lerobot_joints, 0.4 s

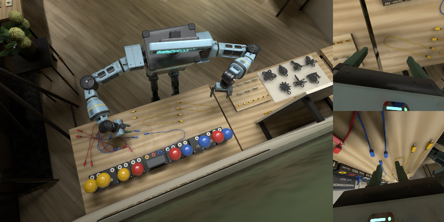R joints 90 79 -75 95 123 -73 95, 445 -391 886, -1 62 -79, -100 -3 -1, 36. L joints 126 75 -86 136 93 -89 44, 385 300 1004, 19 -6 -98, -29 -96 0, 110. Torso joints 410. Base. Camera 835 -269 2208, -33 13 -94, 24 97 5
{"right_j1.pos": 90.0, "right_j2.pos": 78.8, "right_j3.pos": -74.9, "right_j4.pos": 94.8, "right_j5.pos": 122.6, "right_j6.pos": -72.8, "right_j7.pos": 94.7, "right_grip.pos": 33, "left_j1.pos": 125.5, "left_j2.pos": 74.9, "left_j3.pos": -85.9, "left_j4.pos": 135.8, "left_j5.pos": 93.1, "left_j6.pos": -89.3, "left_j7.pos": 44.2, "left_grip.pos": 100, "t1.pos": 410.1, "forward.pos": 0.0, "left.pos": 0.0, "turn_left.pos": 0.0}

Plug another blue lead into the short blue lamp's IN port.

{"right_j1.pos": 84.5, "right_j2.pos": 83.4, "right_j3.pos": -76.7, "right_j4.pos": 99.3, "right_j5.pos": 124.5, "right_j6.pos": -58.7, "right_j7.pos": 100.0, "right_grip.pos": 33, "left_j1.pos": 125.5, "left_j2.pos": 74.8, "left_j3.pos": -85.9, "left_j4.pos": 135.8, "left_j5.pos": 93.1, "left_j6.pos": -89.3, "left_j7.pos": 44.2, "left_grip.pos": 100, "t1.pos": 410.1, "forward.pos": 0.1, "left.pos": 0.0, "turn_left.pos": 0.0}
